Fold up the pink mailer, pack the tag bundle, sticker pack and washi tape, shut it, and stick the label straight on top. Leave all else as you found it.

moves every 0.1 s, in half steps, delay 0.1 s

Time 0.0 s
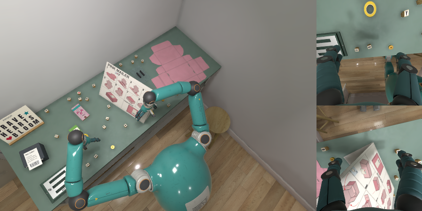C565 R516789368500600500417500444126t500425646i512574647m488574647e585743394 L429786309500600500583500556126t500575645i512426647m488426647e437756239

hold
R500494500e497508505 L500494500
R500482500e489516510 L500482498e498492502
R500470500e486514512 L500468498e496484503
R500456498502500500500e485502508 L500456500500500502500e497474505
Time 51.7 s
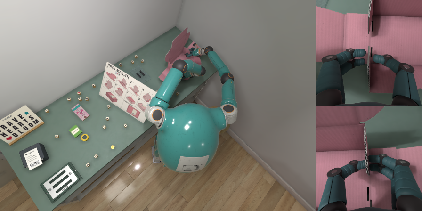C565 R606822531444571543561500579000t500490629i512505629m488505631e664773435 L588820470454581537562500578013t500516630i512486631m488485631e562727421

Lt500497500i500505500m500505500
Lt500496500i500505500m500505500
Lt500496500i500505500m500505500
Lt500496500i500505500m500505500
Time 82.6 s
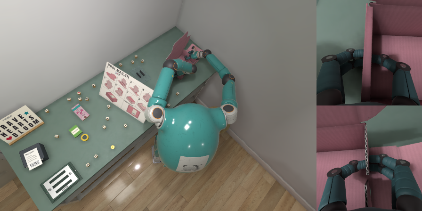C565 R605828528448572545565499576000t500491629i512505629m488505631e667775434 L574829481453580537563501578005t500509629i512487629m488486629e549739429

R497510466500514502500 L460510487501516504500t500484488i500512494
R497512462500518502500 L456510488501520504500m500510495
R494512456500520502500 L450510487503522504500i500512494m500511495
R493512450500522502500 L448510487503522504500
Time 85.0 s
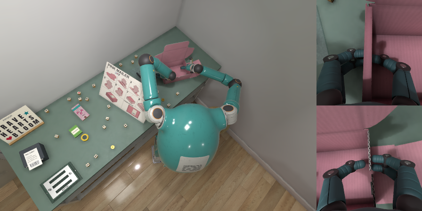C565 R601821495482577561596499529016t500481630i512515630m488514631e680778427 L549829475480580557595501531004t500509629i512487629m488488629e510729428

R523434493467498494500
R545454492464496499500
R566476493464496503500e531464490
R578492495464496505500
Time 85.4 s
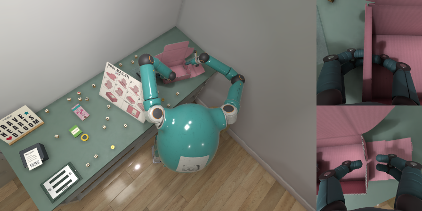C565 R608808492483590539595505531028t500477629i512522631m488522631e680767430 L549829475480580557595501531004t500509629i512487629m488488629e510729428

R583504501464496505500
R580516509462496505500
R574528524462496505500
R563540536466496505500
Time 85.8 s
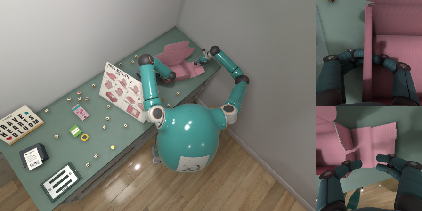C565 R626810492478597512594517531028t500477629i512522631m488522631e686764427 L549829475480580557595501531004t500509629i512487629m488488629e510729428

R549538536472496504500
R538532529478498503500
R520518515
R505506505498500498500
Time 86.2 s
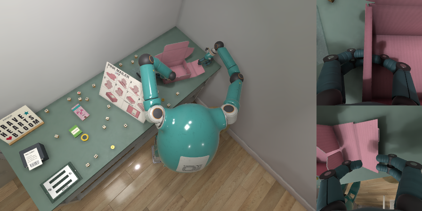C565 R636817498474596492592527528028t500477629i512522631m488522631e677766432 L549829475480580557595501531004t500509629i512487629m488488629e510729428

hold
hold
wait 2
R498504502
hold
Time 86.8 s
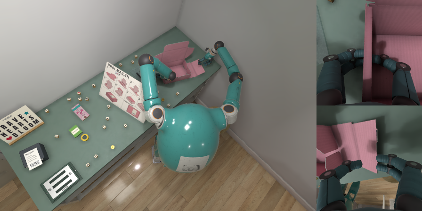C565 R637818498475597492592526529028t500477629i512522631m488522631e676766432 L549829475480580557595501531004t500509629i512487629m488488629e510729428

R498502502
hold
hold
R499520510499496504500 L492516503505498503500
R500540518497494508500 L497516505505494503500
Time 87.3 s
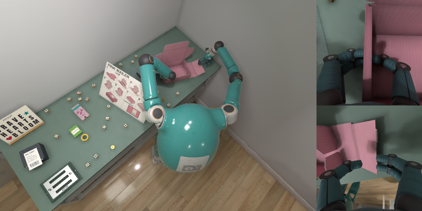C565 R637818499475597492592526529028t500477629i512522631m488522631e676766432 L549829475480580557595501531004t500509629i512487629m488488629e510729428

R498554516495496511500 L497516505
R493554507497498506500 L496516503
R473538494501498496500
R452512487506500487500
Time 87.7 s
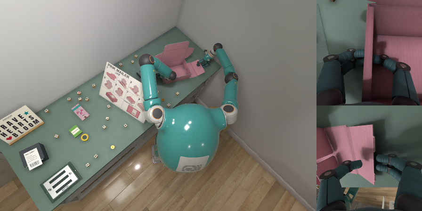C565 R636828501470595489589532531028t500477629i512522631m488522631e669770434 L549829475479580557594501533004t500509629i512488629m488488629e511729428

R445490483506502487500
R451476485505502495500e514488498
R462460489507502507500
R471452492507504519500m500499500
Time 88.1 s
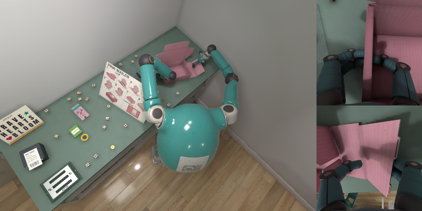C565 R626827497476597494592524532029t500477629i512523631m488523631e671770433 L549829475479580557594501533004t500509629i512487629m488488629e511729428

R475450493506506529500
R475454491507506533500
R468454490508508531500i500498499
R462458489506508529500
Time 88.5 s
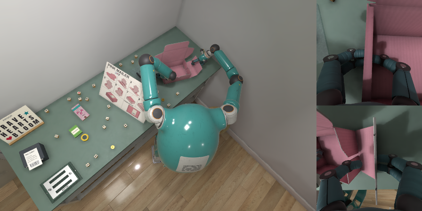C565 R619816495458591500587540530030t500477629i512523631m488523631e680770430 L549829475479580557594501533004t500509629i512487629m488488629e511729428

R456464488506508525500i500499500m500497499
R452472487505508522500
R454480486506506515500
R462486489506504511500
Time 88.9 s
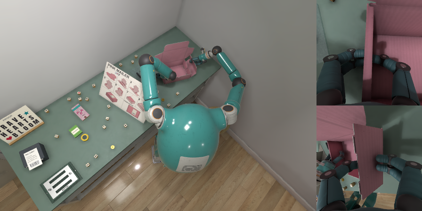C565 R610807492442581508580554527028t500477629i512522631m488522630e685773426 L549829475479580557594501533004t500509629i512487629m488488629e511729428

R490488499503504506500
R519488509503504504500m500499501
R539484517505502503500
R547484518504502501500
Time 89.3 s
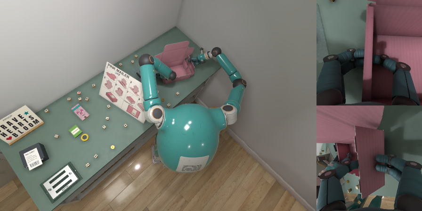C565 R607803492438578513577557526028t500477629i512522631m488522630e687774425 L549829475479580557594501533004t500509629i512487629m488488629e511729428

R551488519504504501500
R551492519t500504500i500496500e521486489
R545494518502502500500t500504499i500496499m500496499
R534494515502502500500t500510495i500492496m500491496
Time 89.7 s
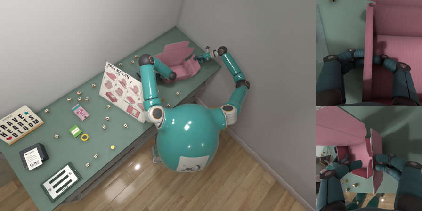C565 R618800495437576516577558527027t500477629i512521631m488521631e691771422 L549829475479580557594501533004t500509629i512487629m488488629e511729428

R519498509t500515492i500488494m500486494
R507502505t500513493i500489495m500488495
R501502504500500500500t500494504i500504503m500505503
Rt500489507
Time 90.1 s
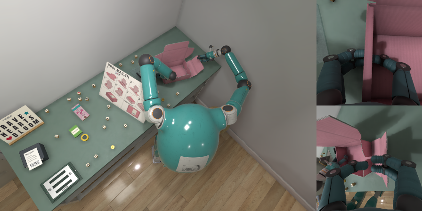C565 R623799497438576517577557527001t500492623i512510626m488509626e693770422 L549829475479580557594501533004t500509629i512487629m488488629e511729428

hold
R502504502t500495502i500505502m500505502
R516514510500502502500t500497501i500504501m500503501
R533528520501502506500
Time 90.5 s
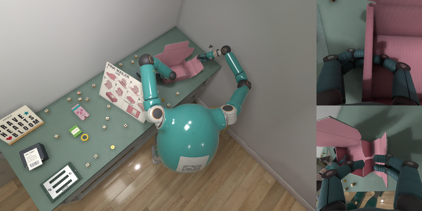C565 R623799497437576518577557527019t500481629i512517630m488518630e693771422 L549829475479580557594501533004t500509629i512487629m488488629e511729428

R555546531501504510500
R568558539502504514500t500499500m500501500
R561568534502506516500
R540568525504508518500
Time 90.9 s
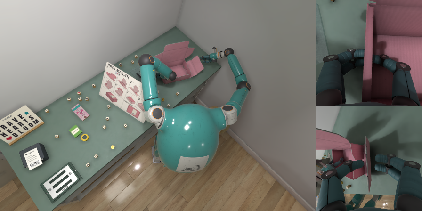C565 R634808503433571520574563526023t500479630i512520631m488519631e693776420 L549829475479580557594501533004t500509629i512487629m488488629e511729428

R503558510504510518500
R469540494502508516500t500497500i500503500m500503500
R449516485503504508500
R445498483
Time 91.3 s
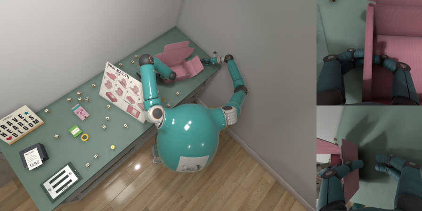C565 R635820505425561526566571523025t500478630i512521631m488520631e693785417 L549829475479580557594501533004t500509629i512487629m488488629e511729428

R447488483495500511500t500495501i500504500m500504500
R447486483489500524500t500496500i500502500m500502500
R445486483488500530500t500493500i500505500m500505500e489524495
R445484481490500532500t500494500e489526493
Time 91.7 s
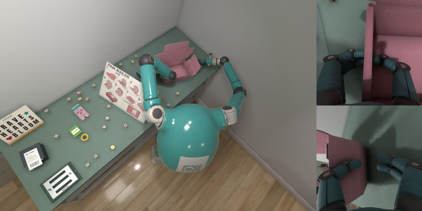C565 R623818501420555525560578521033t500474630i512525631m488524631e692789415 L549829475479580557594501533004t500509629i512487629m488488629e511729428

R445486481493500523500t500494501
R443488482496500513500t500497500
R447492483500500498500
R451494485506500485500
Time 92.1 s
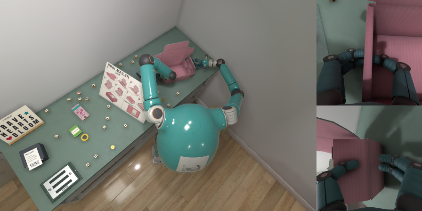C565 R611814497412542522545588516043t500468630i512528631m488528631e690793414 L549829475479580557594501533004t500509629i512487629m488488629e511729428

R462496489509500475500t500501500
R471500492509500466500
R479502495511500464500
R483504496511500466500t500500501
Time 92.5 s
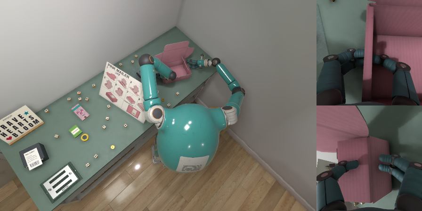C565 R602813494420555525560577521042t500469629i512528631m488528631e691788417 L549829475479580557594501533004t500509629i512487629m488488629e511729428

R486506498511500464500t500500501
R486508498511500464500
R490510497511500464500t500500502
R490512497511500464500
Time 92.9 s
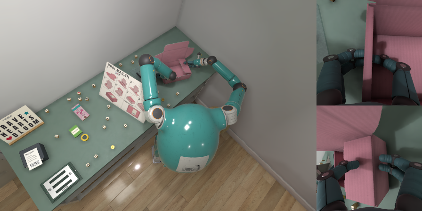C565 R600813493437571531578557527040t500471628i512528631m488528631e689779422 L549829475479580557594501533004t500509629i512487629m488488629e511729428

R492512499511500464500
R492514499511500464500
R494514499511498464500e469476524
R496516501511500462500e467476525
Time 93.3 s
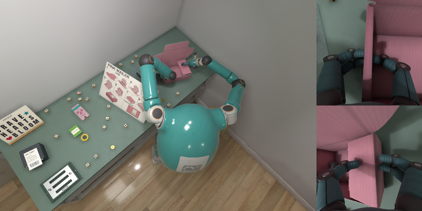C565 R598815492457582538590532531040t500471629i512528631m488528631e684774426 L549829475479580557594501533004t500509629i512487629m488488629e511729428

R496522501511500462500t500499501
R496526503511500466500i500497500m500497500
R496530503507500479500t500503499i500497499m500497499
R498534502t500504498
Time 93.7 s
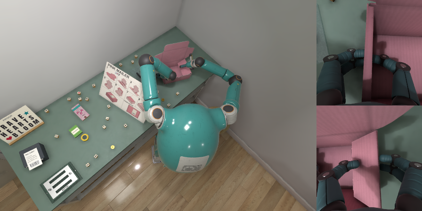C565 R598819492480587546594504533041t500470630i512528631m488528631e676771431 L549829475479580557594501533004t500509629i512487629m488488629e511729428

R498538500t500504498i500497499m500497499
R500538500t500503499
R500536502i500496500m500496500
R502532502t500503500
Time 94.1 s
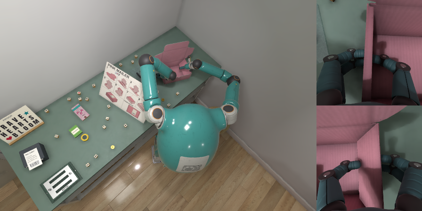C565 R598824492483586547594500533035t500474628i512526630m488526629e675774431 L549829475479580557594501533004t500509629i512487629m488488629e511729428

R504520501497500505500t500503500i500496500m500496500
R506512503495500511500t500504500i500496500m500495500
R507506505494500515500t500504499i500495499m500495499
R509504505492500517500t500505498i500495499m500495499
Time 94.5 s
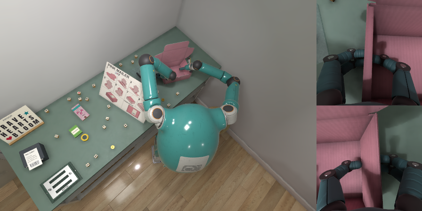C565 R599828493480586546594504533030t500476628i512523629m488523629e677776430 L549829475479580557594501533004t500509629i512487629m488488629e511729428

R511504505494500515500t500507497i500496499m500495499
R511504505495500511500t500508497i500496500m500495500e519498491
R513504506499500504500t500509497
R513504506501502496500t500510496i500496500m500495500
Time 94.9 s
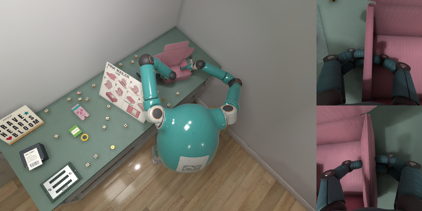C565 R600828493472586543593514533025t500477629i512518629m488520628e680776428 L549829475479580557594501533004t500509629i512487629m488488629e511729428

R511506507503502490500t500511495i500496499m500495499
R509506505506502485500t500512494i500495498m500495499
R508508503514502486500t500513494i500494498m500495499
R508510503523504489500i500494498m500494499
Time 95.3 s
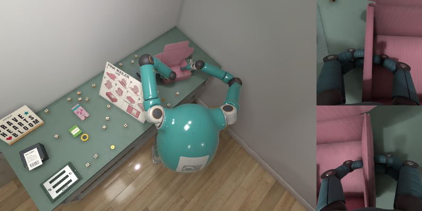C565 R600828493477586546594507533020t500479629i512516629m488517629e679776429 L549829475479580557594501533004t500509629i512487629m488488629e511729428

R508512503519504493500t500512494i500493497m500494499
R506516503512504496500t500512494i500492496m500494498
R507516505t500512494i500491495m500493498
hold
